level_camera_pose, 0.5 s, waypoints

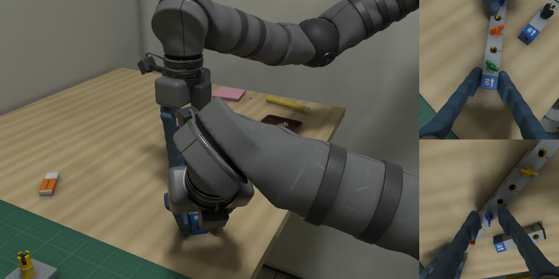R -40 362 625, 0 100 0, 53 0 85, 29. L -13 387 487, -11 81 57, 98 0 19, 24. Camera 1207, 1 46 89, 100 -1 0
R490590406500600500553500585029 L497597372489581557598500519024

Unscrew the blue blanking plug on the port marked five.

R490590406500600500600500498029 L497597372489581558598500519000
